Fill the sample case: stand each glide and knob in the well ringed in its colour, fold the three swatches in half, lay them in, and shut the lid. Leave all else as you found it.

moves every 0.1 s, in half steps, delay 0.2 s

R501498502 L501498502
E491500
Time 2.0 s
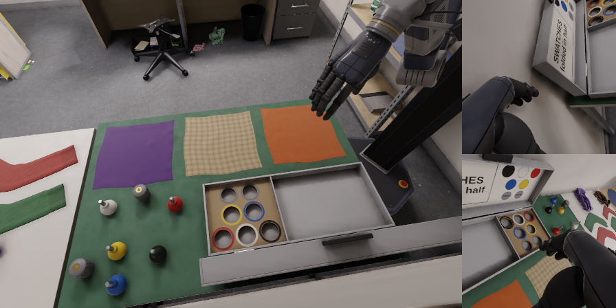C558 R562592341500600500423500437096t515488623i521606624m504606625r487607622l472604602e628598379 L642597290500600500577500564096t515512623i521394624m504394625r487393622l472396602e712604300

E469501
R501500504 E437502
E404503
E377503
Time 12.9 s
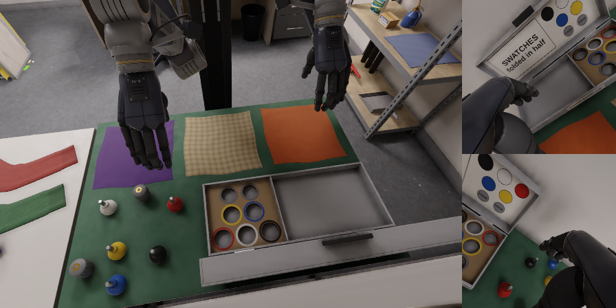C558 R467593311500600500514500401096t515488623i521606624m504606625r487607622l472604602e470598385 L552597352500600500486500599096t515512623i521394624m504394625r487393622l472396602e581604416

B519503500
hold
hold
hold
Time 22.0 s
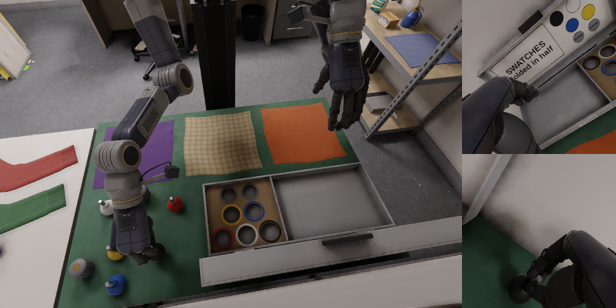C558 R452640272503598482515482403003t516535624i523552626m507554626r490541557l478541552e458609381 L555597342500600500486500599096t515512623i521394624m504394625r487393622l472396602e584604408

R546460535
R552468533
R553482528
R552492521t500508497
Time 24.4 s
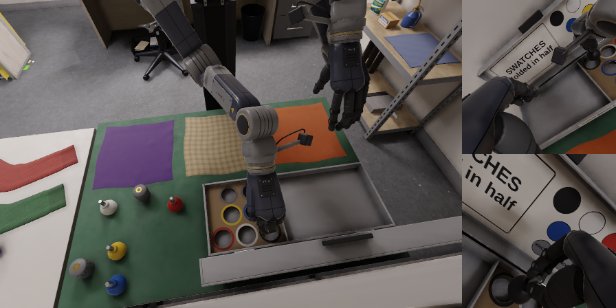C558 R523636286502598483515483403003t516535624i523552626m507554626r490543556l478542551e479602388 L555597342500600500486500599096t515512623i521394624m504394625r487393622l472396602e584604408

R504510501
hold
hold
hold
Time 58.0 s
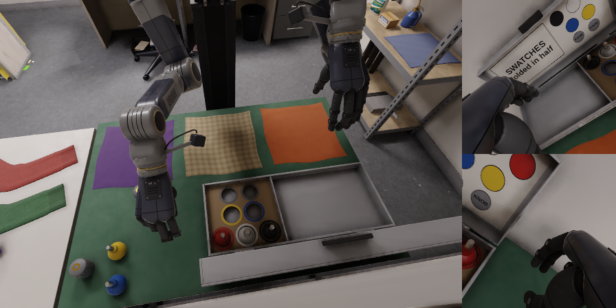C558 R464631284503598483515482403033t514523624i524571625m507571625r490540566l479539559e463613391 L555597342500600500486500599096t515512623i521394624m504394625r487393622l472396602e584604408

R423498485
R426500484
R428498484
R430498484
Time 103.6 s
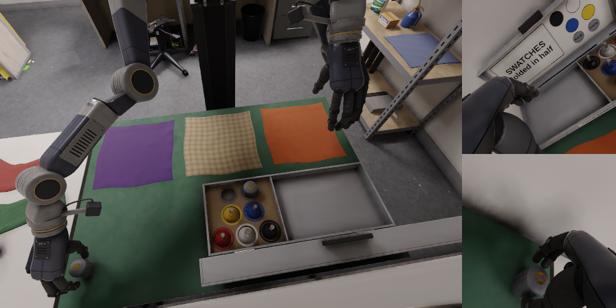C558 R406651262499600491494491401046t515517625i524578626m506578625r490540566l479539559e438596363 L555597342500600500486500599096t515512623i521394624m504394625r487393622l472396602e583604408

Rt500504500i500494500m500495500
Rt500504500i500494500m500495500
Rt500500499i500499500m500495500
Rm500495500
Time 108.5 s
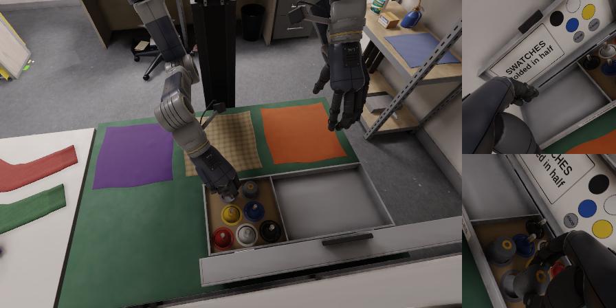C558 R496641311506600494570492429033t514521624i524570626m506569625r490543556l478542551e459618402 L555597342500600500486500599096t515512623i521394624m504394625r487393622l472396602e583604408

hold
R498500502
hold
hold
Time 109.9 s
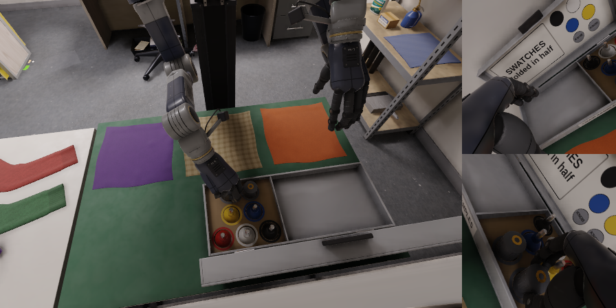C558 R497647311506600494570491429033t515522624i524570626m506570625r490543556l478542551e458619404 L555597342500600500486500599096t515512623i521394624m504394625r487393622l472396602e583604408

R500510502
R499506504
hold
hold
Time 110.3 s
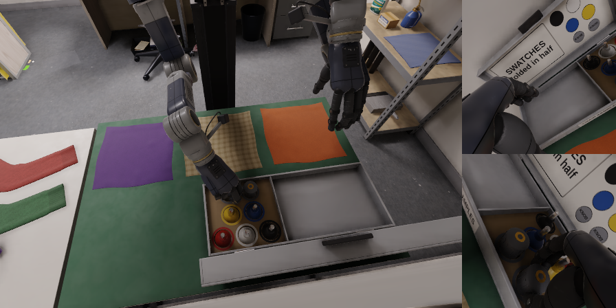C558 R497650311506600494570491429033t515522624i524570626m506570625r490543556l478542551e458619404 L555597342500600500486500599096t515512623i521394624m504394625r487393622l472396602e583604408

R498502502t501508499i499494499m500496499
Rt500503500i500498500m500499500
Rt500499500i500501500m500501500
Rt500498500i500502500m500502500
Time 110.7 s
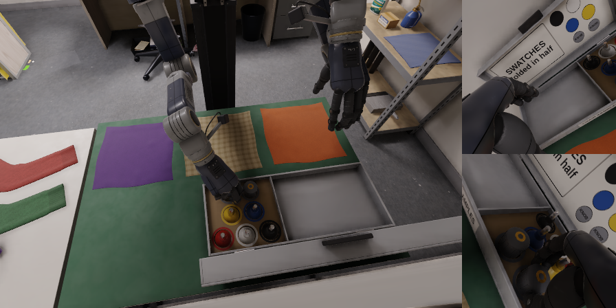C558 R497650311506600494570491429034t515521624i524570626m506570625r490543556l478542551e458619404 L555597342500600500486500599096t515512623i521394624m504394625r487393622l472396602e583604408

Rt500497500i500503500m500503500
Rt500496500i500504500m500504500
Rt500497500i500505500m500505500r500498504l500498504
Rm500503500r500499504l500499503
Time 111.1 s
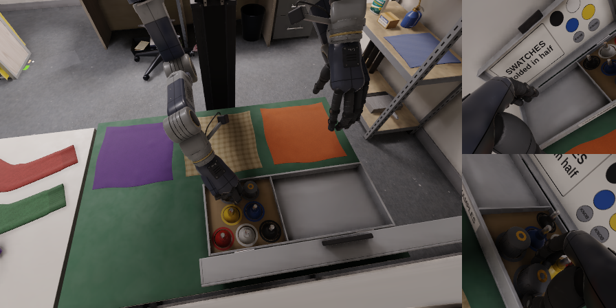C558 R497650311506600494570491429040t514519624i524573626m506573626r490543556l478542551e458619404 L555597342500600500486500599096t515512623i521394624m504394625r487393622l472396602e583604408

Rt501500500i500501499r500498506l501498505
Rr500500504l500500503
Rr500500503l500500503
Rr500500502l500500502
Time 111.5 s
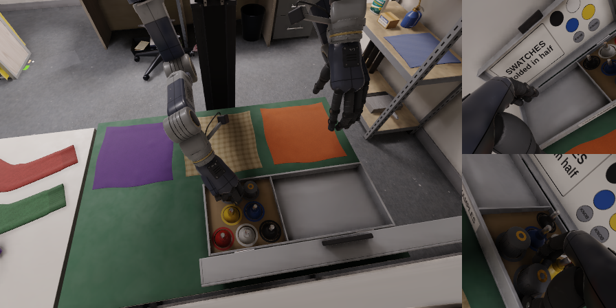C558 R497650311506600494570491429045t515517624i524577625m506577626r490541561l479540555e458619404 L555597342500600500486500599096t515512623i521394624m504394625r487393622l472396602e583604408

Rr500500502
Rr500500502l500500501
Rl500500501
Rr500499501
Rr500499501 Lr500502500
Rl501499501 Li501500500m501500500r500520501l501508504
Li502500500r501551487l503537506
Li502500500m502500500r502561457l507561486
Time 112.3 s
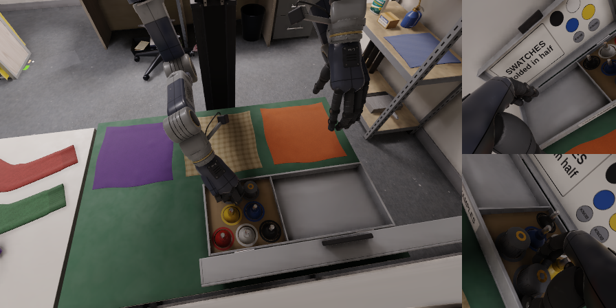C558 R497650311506600494570491429044t515517624i524577625m506577626r490540566l478540559e458619404 L555597342500600500486500599096t515512623i521394624m504394625r487395622l472396602e583604408

Lr502540448l506552460
Ll504524457
Lr501501488l500503472
Lr500500498l500500492
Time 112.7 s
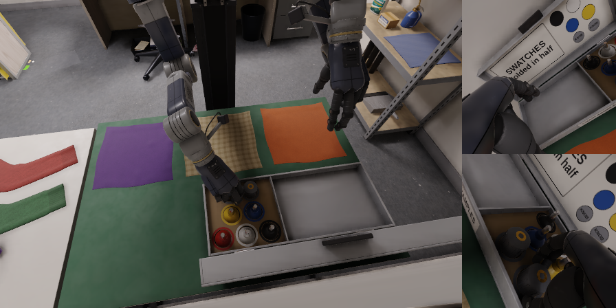C558 R497650311506600494570491429044t515517624i524577625m506577626r490540566l479539560e458619404 L555597342500600500486500599096t515512623i523394624m506394625r489459582l478458588e583604408

Lr500500498l501500498
Ll501500498e489508494
Lr500500498l500499497e475516492
R500496502 Lt500498501i500504501m500502500r500500498e471516492
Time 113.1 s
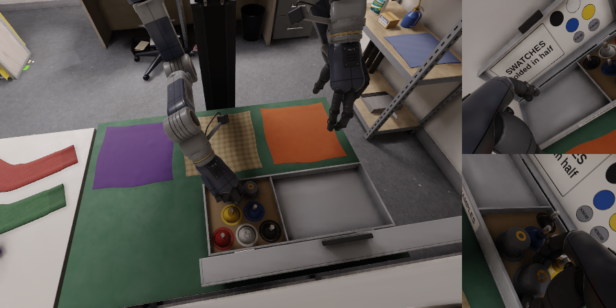C558 R497650311506600494570491429044t515517624i524577625m506577626r490540566l479539560e458619404 L555597342500600500486500599096t515512623i523394624m506394625r490460569l479462562e583605408

R500482502 L497502504t500489501i500514501m500511500
R498466502 L497506508t500489501i500514501m500512500
R498454502 L494510513t500487500i501511500m500512500
R497448504500502500500 L490516517t500489500i501504500m500511500e495512520
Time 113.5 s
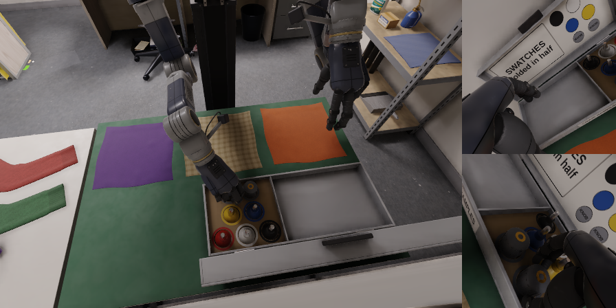C558 R497649311506600494570491429044t515518624i524577625m506577626r490540566l479539560e458619404 L555597342500600500486500599094t515508624i523401626m506398625r490460566l479461559e579607407

R488454512502506500500 L483522524500502502500t500494500i500504500m500505500
R477464523502510500500 L478526529500504502500t500496500i500503500m500504500
R462470537504512499500 L471528534500504502500t500491500i500503500m500503500r500499499
R451474550504514499500 L466532538500506502500t500499500i500501500m500502500r500499500
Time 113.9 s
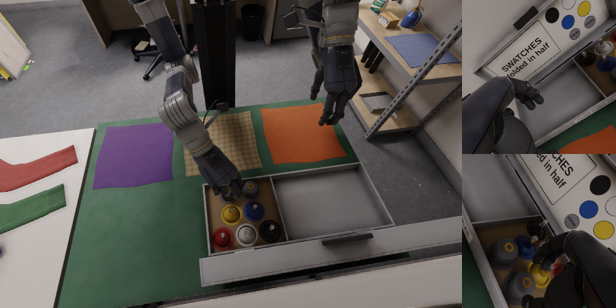C558 R496638313506600494568492427044t515517624i524577625m506577626r490540566l479539560e459619403 L552602346499600500487500599066t515493624i524413626m506412625r490460566l479461559e575612413

R448482557504514499500 L462534539500506502500
R447488559504512501500 L460536539500504502500
R454492558504514501500 L461538533500504502500
R461498559504514499500 L460538529500506502500
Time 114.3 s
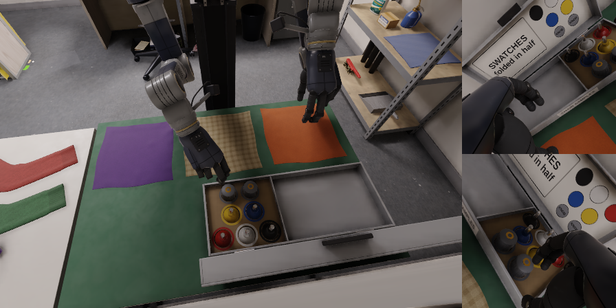C558 R485633324506600496560493420044t515517624i524577625m506577626r490540566l479539560e451622412 L545609354497600500490500600062t515491624i524414626m506414625r490459566l479461559e565619425

R463504561504514499500 L458538526499506504500
R463506563504516499500 L454538526497506504500
R465510566504516499500 L452540526498506502500
R464512568504514499500 L450542523500506502500
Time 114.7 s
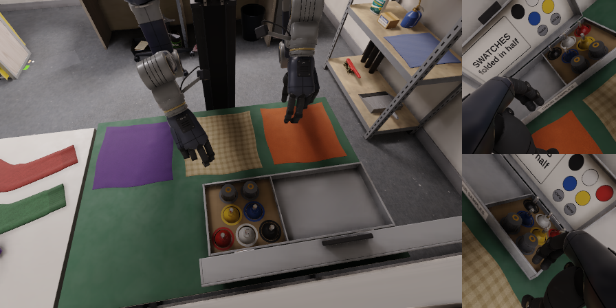C558 R477633337507600498551495414044t515517624i524577625m506577626r490540566l479539560e438624423 L536618360495600500494500600063t515492624i524414626m506414625r490459566l479461559e543624440

R469514564504514499500e413482557 L451544521500506502500
R476516557504516499500 L455546520498506502500e431462575
R483518546504516499500 L457548516498506502500e474472567
R489520537504514499500 L462550513499506504500e502482555
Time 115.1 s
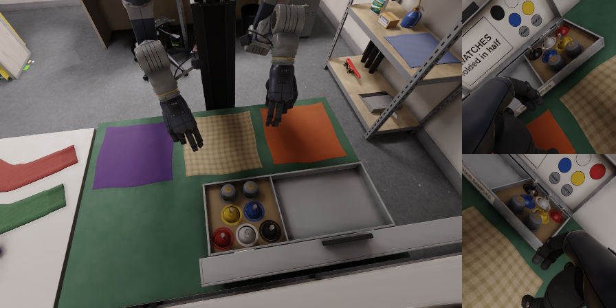C558 R470635349508600499542496409044t515517624i524577625m506577626r490540566l479539560e424622434 L527626364493600499498501600063t515492624i524414626m506414625r490459566l479461559e522620452

R494524527502508498500 L467552507e506484543
R497530522 L469554504e513488536
R498536516 L473550502e510492528
R499536510 L479544503e501492520
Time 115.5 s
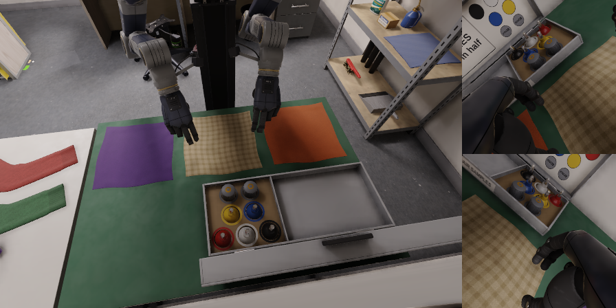C558 R467640357509600501533498406044t515517624i524577625m506577626r490540566l479539560e412616441 L518637366491600499502501600063t515492624i524414626m506414625r490459566l479461559e520615465

R499528506 L486536502
R499522504 L490526501
R500512502 L494514501
hold
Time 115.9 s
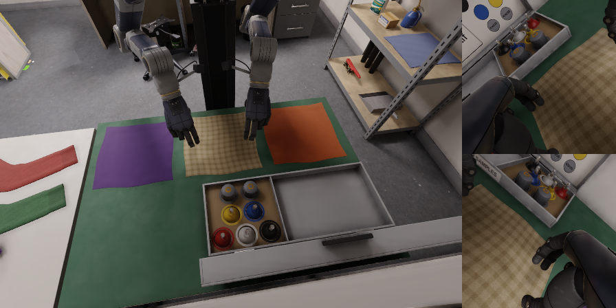C558 R467648360509600501533498406044t515517624i524577625m506577626r490540566l479539560e407613445 L513648367491600499502501600063t515492624i524414626m506414625r490459566l479461559e520613469

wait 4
L502498500
hold
hold
R502504500500502500500t500497500i500502500m500502500 L502504502
R502508500500504502500t500491500i500509500m500509500 L500508500500498500500
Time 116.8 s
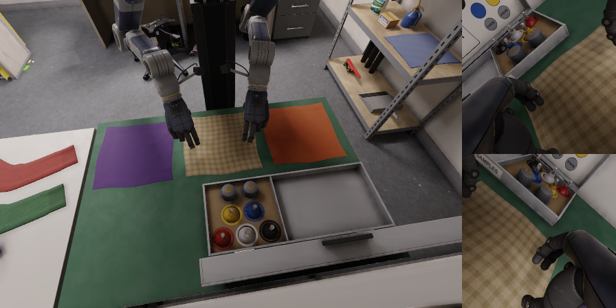C558 R467649360509600501533498406044t515517624i524577625m506577626r490540566l479539560e407613445 L513649367491600499502501600063t515492624i524414626m506414625r490459566l479461559e520613469

R502512502500506502500t500491500 L500512500
R504514503500508500500 L500516498498496498500
R504516503500508502500 L500518500
R504516503500506502500 L498516500500496498500
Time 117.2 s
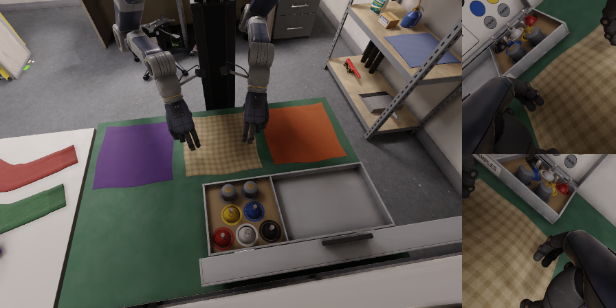C558 R467651359508600501530498404060t515509624i524585625m506585626r490540566l479539560e408613445 L513651366491600499501502600063t515492624i524414626m506414625r490459566l479461559e520612470

R502514502500506502500 L500514498
R502512500500506502500 L500512498
R502510500500504500500 L500508500498498500500
R502506502500502500500 L500506500
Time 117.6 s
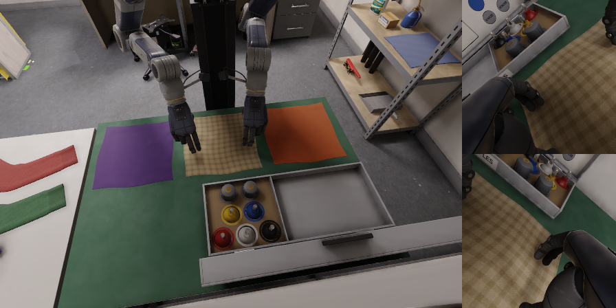C558 R467654360507600500525499403062t515508624i524586625m506585626r490540566l479539560e408614445 L512654366493600499498501600063t515492624i524414626m506414625r490459566l479461559e520612470

hold
hold
R500500500 L502500502
hold
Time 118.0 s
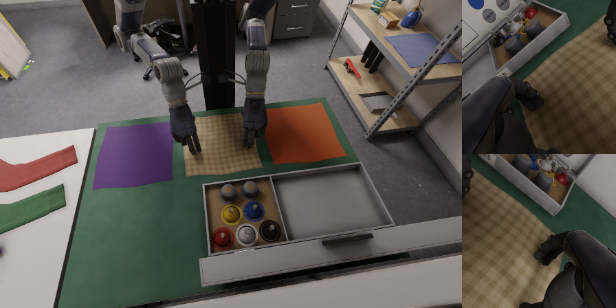C558 R468655360507600500523499403062t515508624i524586625m506585626r490540566l479539560e408614446 L513655366493600498498502600063t515492624i524414626m506414625r490459566l479461559e519612470

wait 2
R502500502 L500502502
R502504502 L500504502
R502508502 L500506500
R500508500 L500508500
R500506500 L500508500
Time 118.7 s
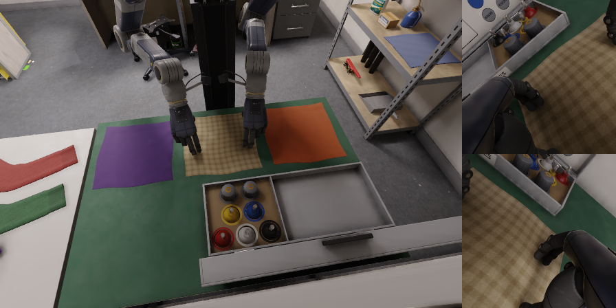C558 R468656360507600500523499403062t515508624i524586625m506585626r490540566l479539560e408614446 L512656366493600498498502600063t515492624i524414626m506414625r490459566l479461559e519612470

R500508502 L500508502
L500510502
L500508502
Rm501501500
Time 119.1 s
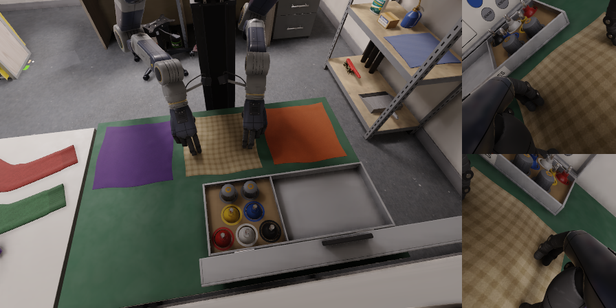C558 R468657360507600500523498403063t515508624i524586625m506585625r490540566l479539560e408613446 L512657366493600498498502600063t515492624i524414626m506414625r490459566l479461559e519612470

R500506500
L500506502
hold
L500506500500500500500t500500501m501500500
Rt499501500
hold
Rt500506500i500494500m500495500 Lt500496500i500504500m500505500
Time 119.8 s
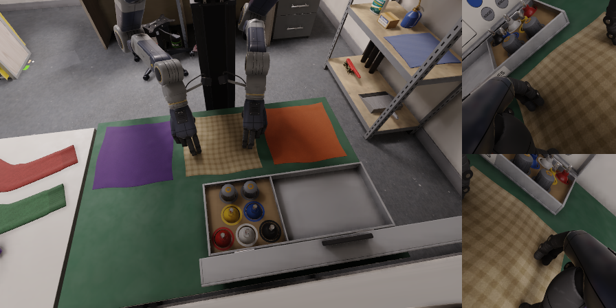C558 R468657360507600500523499403063t515508624i524586625m507585625r490540566l479539560e409614445 L512657365493600498497502600063t515492625i524414626m507414625r490459566l479461559e519612470

Lt500497500
Ri500495500 Li500504500m499505500
Rt500501500i500495500m500495500 Lt500497500i500505500m499505500
Ri500495500 Li500505500m500505500
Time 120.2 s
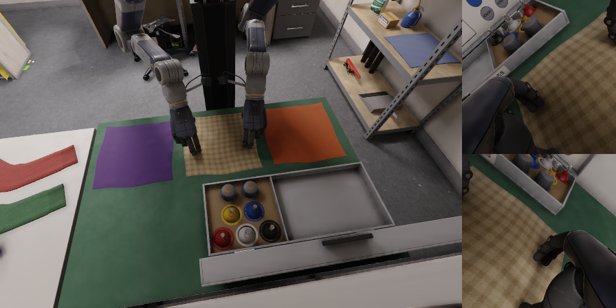C558 R468657360507600500523499403060t515508624i524581625m507584625r490540566l479539560e409614446 L512657366493600498497501600059t515491625i524417626m507418625r490459566l479461559e519612470

Ri500495500m500495500 Lt500496500i500505500m500505500
Ri500495500 Li500506500m500505500
Ri500495500m500495500 Li500506500m500505500
Ri500496500 Li500506500m500505500
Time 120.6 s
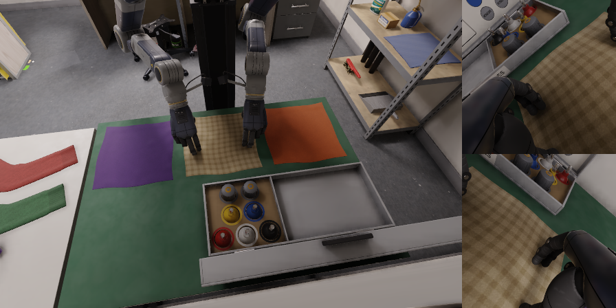C558 R468657359507600500523498403057t515507624i524575625m507582625r490540566l479539560e409614446 L512657366493600498497501600054t515492625i524423626m506423625r490459566l479461559e519612470

Ri500495500m500495500 L502506502t500495500i500506500m500505500
Ri500496500 Li500506500m500506500
Ri500496500m499500500 Lt500500499i500506500
Ri500496500 Li500506500m500501500
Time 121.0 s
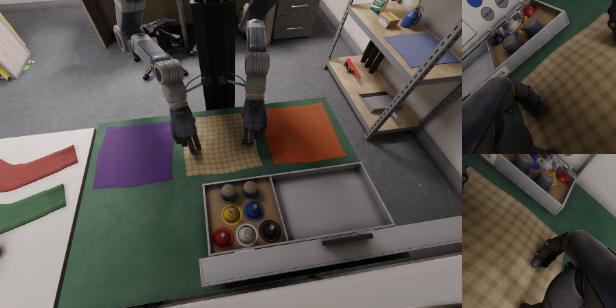C558 R468657359507600500523498403053t515507624i524569625m507581625r490540566l479539560e409614446 L512657366493600498497502600049t515492625i524431626m506426626r490459566l479461559e519612470

Ri500496500 Li500506500m500501499
Ri500495500 Li500506499
Ri500495500 L500506502t500500501i500507500
R500506502i500495500 L500506502m500501500
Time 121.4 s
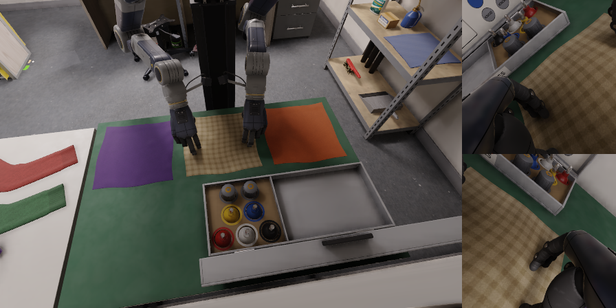C558 R468657359507600500523498403050t515507624i524563625m506581625r490540566l479539560e409614446 L512657365493600497498503600044t515491624i524440626m507426626r490459566l479461559e519612470

Ri500495500 L500508502i500505500
Ri500495500 Li500507499
Ri500495500 Li500506499
R500508502i500495500 L500506502i500505499
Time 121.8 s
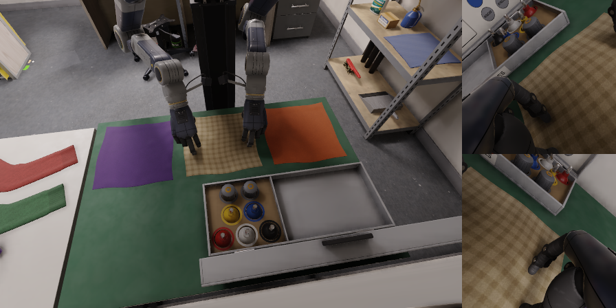C558 R468657359507600500523498403047t515507624i524557625m506581625r490540566l479539560e409614446 L512657365493600498497502600040t515491624i524446626m507426625r490459566l479461559e519612470

Ri500494500m500500501 Lt500490499i499502499m499504499r500500499
R500506502i499494499 Lt501479497i498506497m499509497r500500497l500500498
Rt500505500i499498499m500499500 Lt502468494i496510495m499514495l501500497
Rt501516499i498496498m500494499r500500498l500500499 Lt503467493i497510496m500513496r500500497
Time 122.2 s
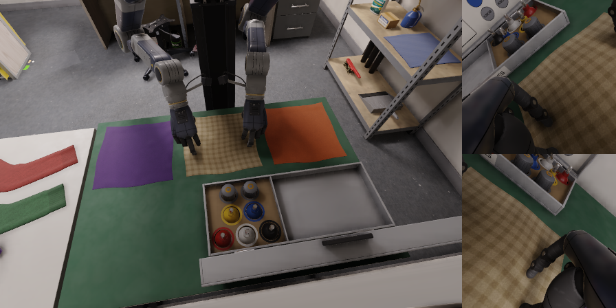C558 R468657359507600500523498403044t515507624i524552626m506581625r490540566l479539560e409614446 L512657365493600498497502600036t515490624i524452625m507426625r490459566l479461559e519612470

Rt502527497i497492496m500488498r500500497l500500497 Lt502478494i497509497m500510498r500500497l501499498
Rt502533494i497489495m500484497r500500497l501500497 L500504500m500508499r500500497l501499498
Rt502531493i497490495m500487497r500500497l501501497 Lt502485495i496507496m500507499r500500497l500500498
Rt502520494m500490497r500500497 L502506500t503483494m500506499r500500497l500500498
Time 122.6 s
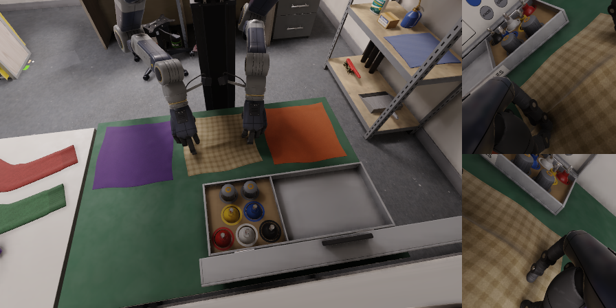C558 R468657360507600500523499403032t515514624i522545623m506577624r490540564l479539558e408614446 L512658366493600498498502600000t515465621i523458623m506442621r490460562l479460556e519612470

Ri497494498m500493499r500500497l500500498 L502508500t503483494m500506499l500500498
R500504500t502515495m500495499r500500497l500500498 Lt503482494r500499497l500499498
Rt502516495i496493497m500495500l500500498 L502506500m499506498l500499498
R500506500t503517494m499495499r500501497l500501498 Lt503482493i496508496
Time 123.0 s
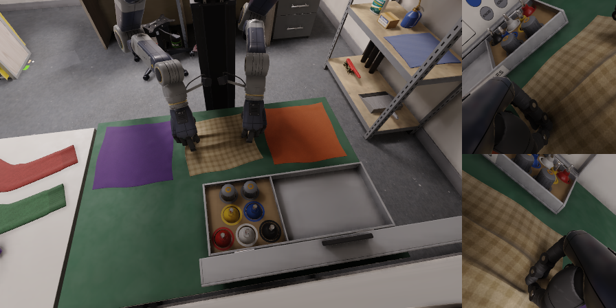C558 R468658360507600500523499403000t515536621i523542623m506560621r490540560l479540555e408614446 L512658366493600498498502600000t515464621i523458623m506448621r490460559l479460553e519612470

R500506498m499495500l500501498 Lm499507498r500499499l500499499
Rt503517494i496491496 Lt503482493
Rm500497499r499501499l500501499 Lr499499499
Rt503518493m500497499 Lr499499499
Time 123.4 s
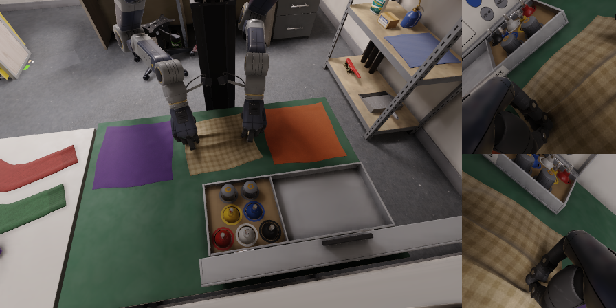C558 R468657360507600500523499403000t514537621i523543623m505555621r490541557l479541552e408614446 L512657366493600497498502600000t514463621i523457623m505449622r490458556l478458551e519612470

Rr500501499
Rr500502499
hold
Rt504518493
hold
hold
R498504498
hold
R501506496m500498499
hold
L502506498
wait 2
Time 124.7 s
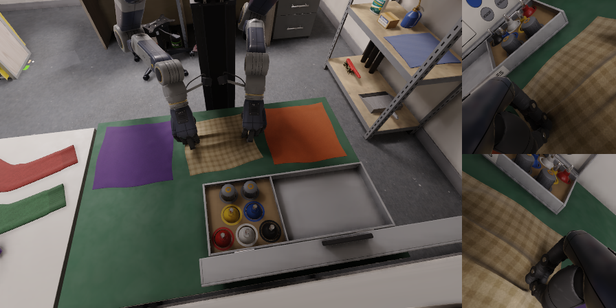C558 R468657360507600500523499403000t514540621i523544623m505553621r490543556l478542551e408614446 L512657366493600497498502600000t514462622i523457623m505449622r490457556l478458551e519612470

L502508500
hold
R498504498
hold
R500506498
L502506500
hold
hold
hold
L502508500
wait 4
R500502498 L502502498
R500496498 L502498498
R500488498 L502490500
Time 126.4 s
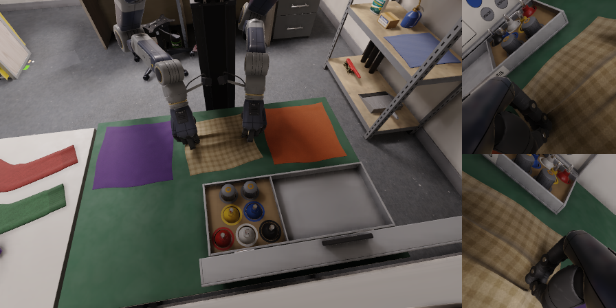C558 R468657360507600500523498403000t514540621i523544623m505552620r490543556l478542551e408613446 L512657366493600497498502600000t514462622i522457623m505449622r490457556l478458551e519612470

R500482498 L502482502
R500480502 L502478502t504483493m500507497
R500478502 L502480502
R500478502 L502480500
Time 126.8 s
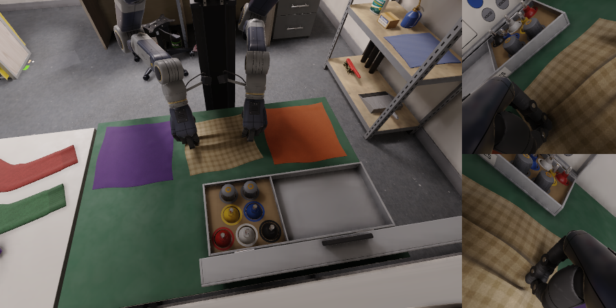C558 R468655360507600500523499403000t513542621i523544624m505553621r490543556l478542551e409614446 L512655366493600498498502600000t514461621i523457623m505449622r490457556l478458551e520612470

R502480500t504513494 L500480500
R502482500t502495504i500503501m501505505r500497510l501498508 L500482500
Rt502496504i500506502m501503505
Rt502498503m501501503
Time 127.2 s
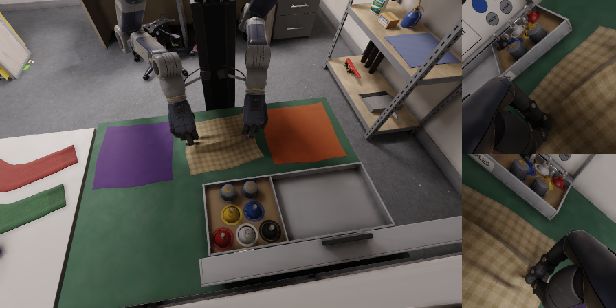C558 R468651360507600500523499403000t513543620i523544623m505553621r490543556l478542551e409614445 L512651366493600498498502600000t514461621i523457623m505449623r490457556l478458551e520612469

Rt502502502m500496501 L500500502m500507496
Rt501504500m500495500
Rt501505498i500498499m500497499
Rt502516494i498492497m499493496r500500498l500500498
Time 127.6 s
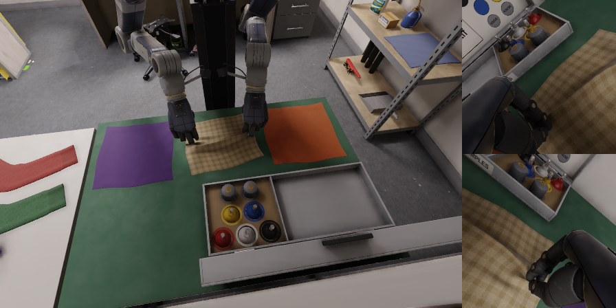C558 R468650360507600500523499403000t514541625i523550626m506554626r490540566l479539559e410614445 L512650366493600498498502600000t514460621i523456623m506449623r490457556l478458551e520613469

Rt502511496i499495498m499496497r500500497 Li496510495
Rt501503499i499499499m500499499r500500497l501500497
Rr500500497
Ri499498499r500500497l500500498
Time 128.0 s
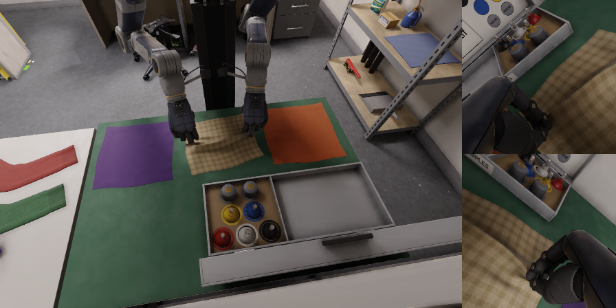C558 R468650360507600500523499403000t514544624i524550625m506552625r490540563l479540557e410614445 L512650366493600498498502600000t514460621i523456623m506449623r490457556l478458551e520613469

Rr500501498l500501498
hold
hold
hold
hold
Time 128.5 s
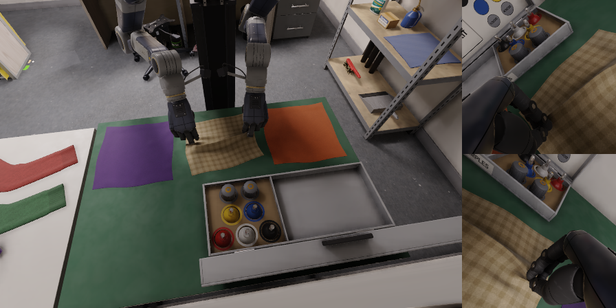C558 R468650360507600500523499403000t514543624i524551625m506552625r490541560l479540554e410614445 L512650366493600498498502600000t514460621i523457623m506449623r490457556l478458551e520613469

hold
Rl500500501
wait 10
R500494502 L502494500
R500488502 L502488500
R500484500 L500484502
R502482500 L500482502
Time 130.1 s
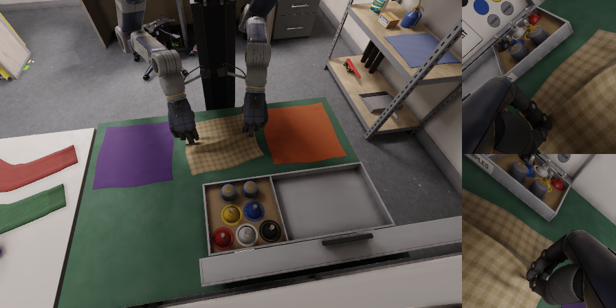C558 R468649360507600500523499403000t514543624i524550625m506552625r490541560l479541555e410614445 L512649365493600498498502600000t514460621i523457623m506449623r490457556l478458551e520613469

R502480502 L502480500
R500478502 L502480500
R500478500 L502478502
R502480500 L500478502
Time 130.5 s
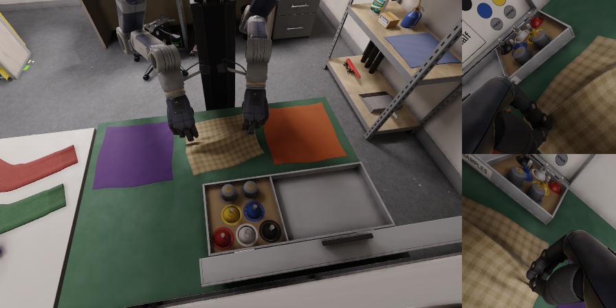C558 R468645360507600500523499403000t514543624i524550625m506552625r490541560l479541555e411615444 L512645365493600498498502600000t514460621i523457623m506449623r490457556l478458551e521614468

R502482502 L500482500
R500484502 L502486500
R500488502 L502490502
R502492500 L500492502
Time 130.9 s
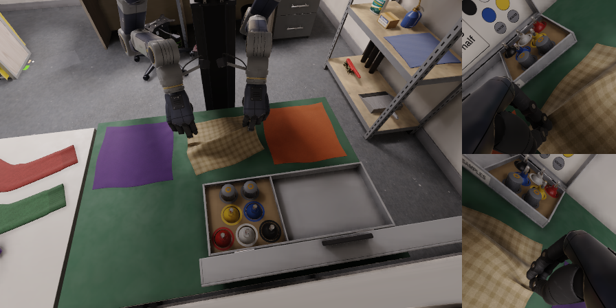C558 R468641360507600500523499403000t514543624i524550625m506552625r490541560l479541555e412616443 L512641365493600498497502600000t514460621i523457623m506449623r490457556l478458551e521614467

hold
hold
R500500502
hold
